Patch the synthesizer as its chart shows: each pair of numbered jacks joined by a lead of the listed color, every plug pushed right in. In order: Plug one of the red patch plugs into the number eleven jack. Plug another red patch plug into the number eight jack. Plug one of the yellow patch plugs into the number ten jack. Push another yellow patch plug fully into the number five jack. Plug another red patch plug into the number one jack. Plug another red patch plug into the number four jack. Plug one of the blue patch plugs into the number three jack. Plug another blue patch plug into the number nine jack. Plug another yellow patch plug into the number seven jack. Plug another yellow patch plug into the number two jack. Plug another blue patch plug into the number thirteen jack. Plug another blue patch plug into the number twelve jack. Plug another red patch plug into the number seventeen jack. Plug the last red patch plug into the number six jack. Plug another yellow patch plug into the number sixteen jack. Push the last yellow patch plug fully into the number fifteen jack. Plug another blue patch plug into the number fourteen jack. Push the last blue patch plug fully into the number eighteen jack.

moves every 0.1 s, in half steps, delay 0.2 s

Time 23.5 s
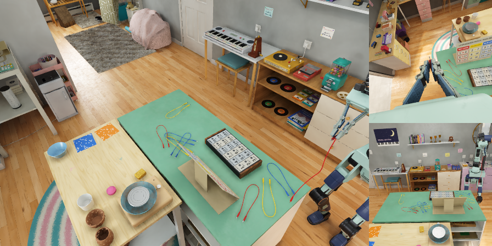C543 R633670413443571457440500580008e748660466

B500497500
B500495501
B501493501
B501492501
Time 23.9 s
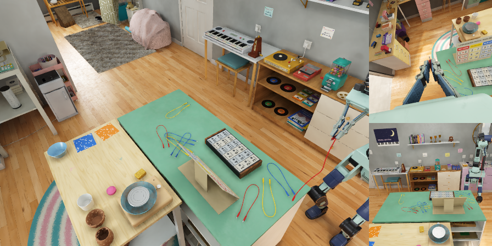C543 R633670413443571457440500580008e748660466

B502490501
B502489501
B502487501
B502485502
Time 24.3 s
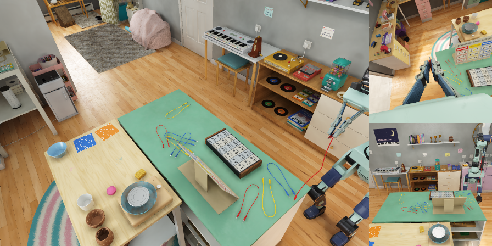C543 R631670416444571457439500580008e745660470

B502484502
B502483502
B503481502
B503479503
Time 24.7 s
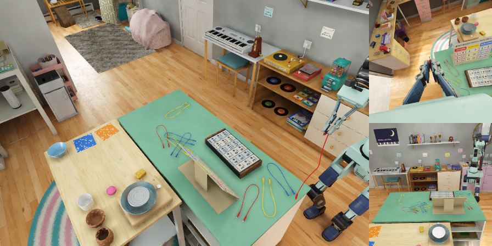C543 R628670421444571457439500579008e742660474

B503478503
B504477503
B504476503
B504474503
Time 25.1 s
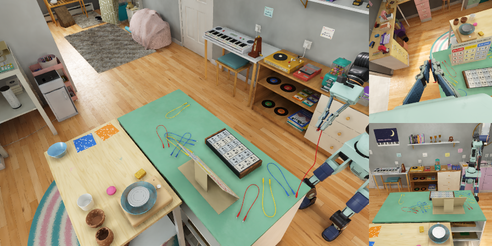C543 R623670428444571456438500579008e736660483

B504472503
B504471503
B504471503
B505470504
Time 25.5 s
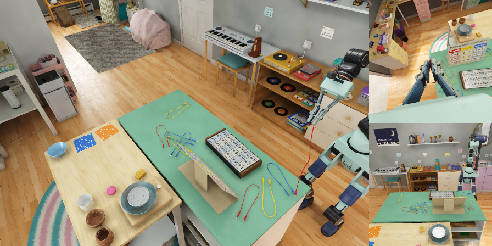C543 R617670436444571456438500578008e729660493

B505468504
B505467504
B505467504
B505465504
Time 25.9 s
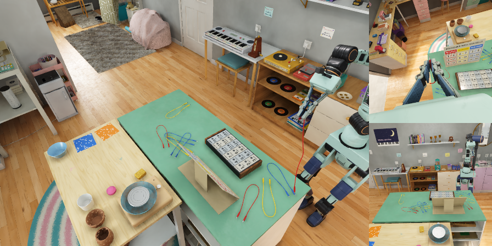C543 R610670444445571455437500578008e723660501

B505464504
B505464504
B506463504
B506462505
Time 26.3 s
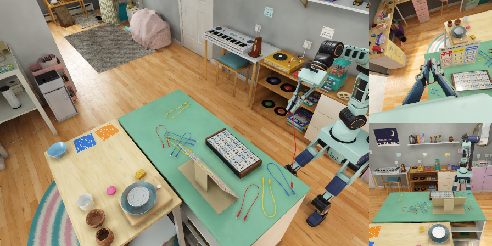C543 R602670455445571455436500577008e714660513

B506461505
B506461505
B506460504
B506459505
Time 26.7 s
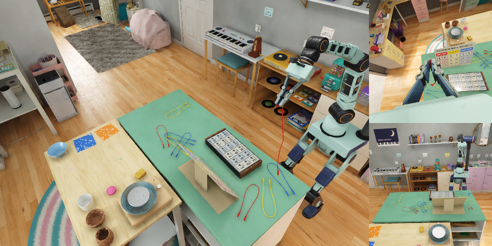C543 R593670466446571454435500576008e705660526

B506460505
B506460505
B506460504
B506458505
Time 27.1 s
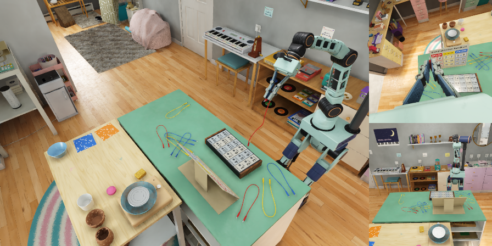C543 R582670480447571453434500575008e691660543

B506458505
B506459505
B506459505
B507458505
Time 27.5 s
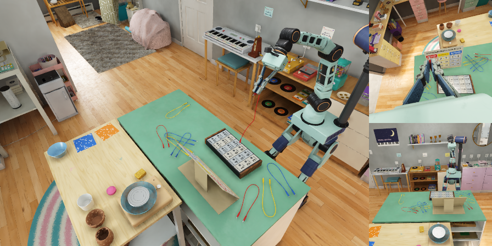C543 R573670491448571452433500574008e683660554

B507459505
B506459505
B506460505
B506460504
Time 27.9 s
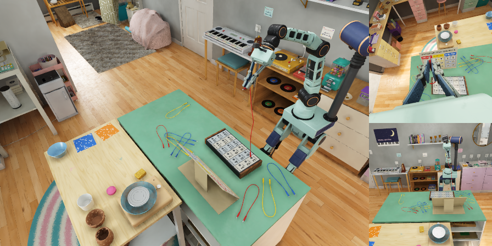C543 R563670503448571452432500573008e671660567

B506460504
B506460505
B506462505
B505463504
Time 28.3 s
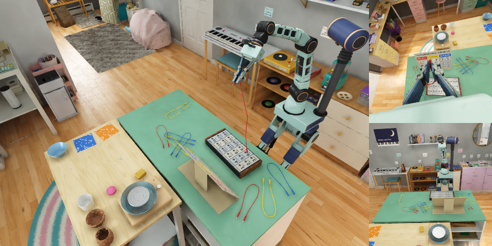C543 R552670514449571451431500572008e660660580

B505463504
B506463505
B506463505
B505464504
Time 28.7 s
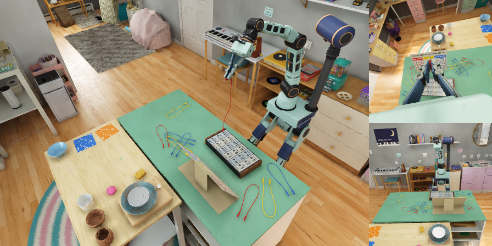C543 R543670525450571450430500571008e649660593

B505466504
B505468504
B505468504
B505468503
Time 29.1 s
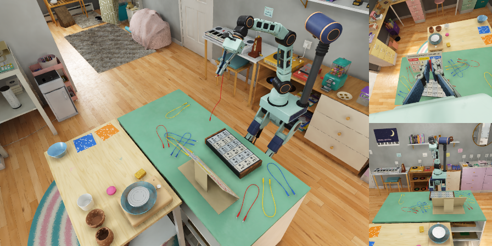C543 R533670535450571449429500570008e639660604

B504470503
B504471503
B504472504
B504473503
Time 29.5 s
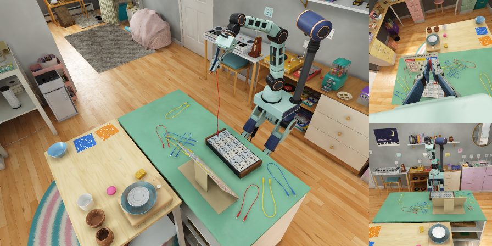C543 R524670545451571449428500569008e628660616

B504475503
B504477503
B503478503
B503479502
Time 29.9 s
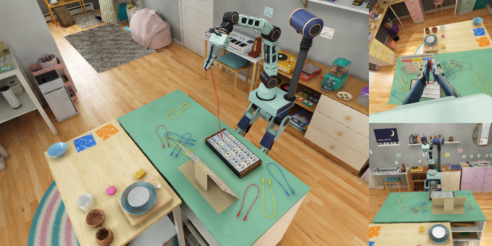C543 R516670552451571448427500569008e620660624

B503481502
B503482502
B502484502
B502485502
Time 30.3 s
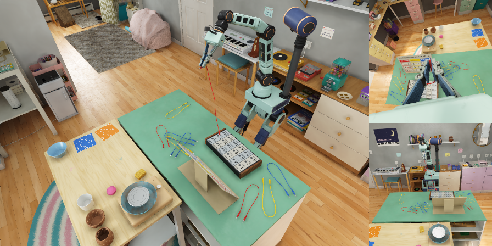C543 R511670558452571448427500568008e614660630

B502486502
B502488501
B502490501
B501492501
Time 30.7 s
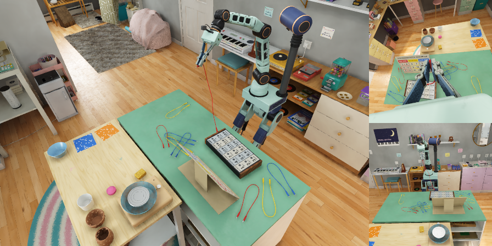C543 R507670562452571448426500568008e610660635

B501493501
B501495501
B500496500
hold
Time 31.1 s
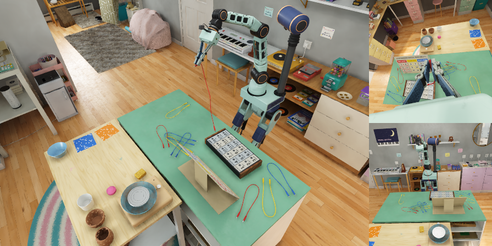C543 R505670564452571448426500567008e608660636

hold
hold
hold
hold
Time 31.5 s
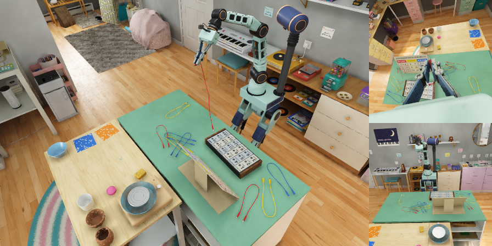C543 R504670565452570448426500567008e608660637

hold
hold
hold
hold
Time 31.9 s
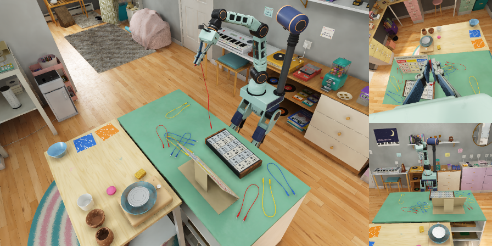C543 R504670564452571448426500567008e608660637

hold
R486504518498504502500
R471510538498508502500
R453514561500510500500
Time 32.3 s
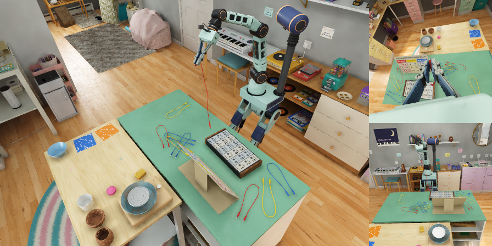C543 R504670564452571448426500567008e608660637

R443516570502512498500
R434520579503514496500
R434520581505516495500
R436528579505516495500
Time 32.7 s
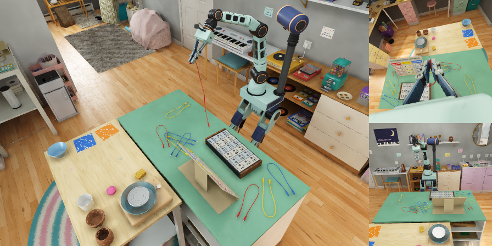C543 R494673578448571452432500573008e605660639

R439538573505516495500
R447558561505516495500
R458580550505516495500
R476594529503516494500
